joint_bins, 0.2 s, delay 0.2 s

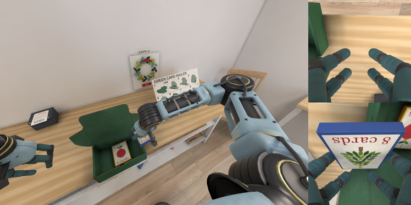R joints 98 50 -103 133 64 -78 -7, 430 -129 935, 43 2 -90, -7 100 -1, 73, tips 18 -43 131, 19 46 131, -19 20 128, -19 -22 129. L joints 95 66 -86 121 89 -91 -35, 436 244 989, 14 0 -99, 0 100 0, 27, tips 19 21 131, 19 -22 131, -19 -21 131, -19 22 131. Torso joints 671. Base. Camera 129 -40 1381, 68 -36 -64, -47 -88 0

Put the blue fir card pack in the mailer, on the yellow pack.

118 90 126 108 112 116 155 134 128 128 128 128 128 128 128 128 128 128 128 128 128 128 128 128 128 128 128 62 128 128 128 128 128 128 128 128 128 128 128 128 128 128 128 128
